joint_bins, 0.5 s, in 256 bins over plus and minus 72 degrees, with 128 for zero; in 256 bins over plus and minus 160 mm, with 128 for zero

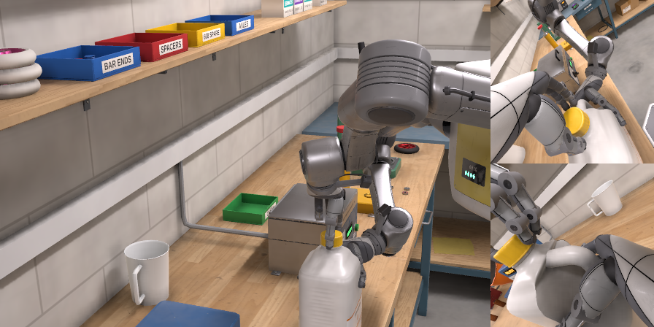R joints -20 67 -60 124 -80 -55 -154, 321 -251 158, 66 69 -29, 68 -72 -14, 104, tips 8 -14 131, 26 119 132, 7 116 134, -11 118 129. L joints 111 10 -100 112 106 -19 -14, 324 -244 270, 0 0 -100, 57 82 0, 57, tips 13 -14 134, 26 -86 135, 7 -87 135, -11 -43 68. Torso joints 916. Camera 1002 866 853, -38 -87 -31, -91 41 -3

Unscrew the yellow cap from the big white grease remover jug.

128 128 128 128 128 128 128 247 128 127 128 128 128 128 128 128 128 128 128 128 105 123 154 109 151 78 68 137 128 128 128 128 128 128 128 128 128 128 128 129 127
